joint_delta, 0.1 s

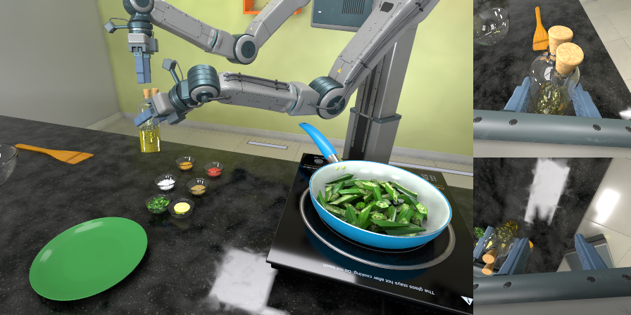R joints 51 -9 67 6 -111 29, 752 -114 225, 11 20 -97, -34 -91 -22, 64. L joints 31 -10 74 30 -63 -65, 778 24 146, 59 -60 -54, -79 -55 -27, 53. Torso joints 916. Camera 861 798 431, -36 -80 -48, -91 41 -2

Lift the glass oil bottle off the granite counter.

R514462497527524631492 L487497514448537497490
